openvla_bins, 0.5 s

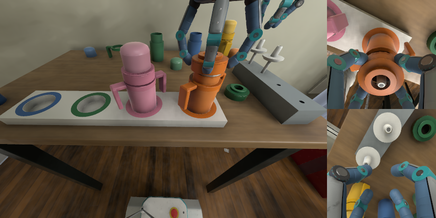R 269 -232 290, -1 71 70, -98 -15 13, 39, tips 0 -26 123, 26 0 123, 0 27 123, -27 0 123. L 81 -88 194, 4 77 64, 34 -61 71, 53, tips 0 32 122, 33 0 122, 0 -35 123, -34 0 122. Base. Camera 1001, 0 -71 -71

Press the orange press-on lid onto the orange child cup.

128 128 128 128 128 128 79 128 128 128 128 128 128 128 128 128 128 128 128 129 132 128 135 126 130 78 128 128 128 128 128 128 128 128 128 128 128 128 128 128 128
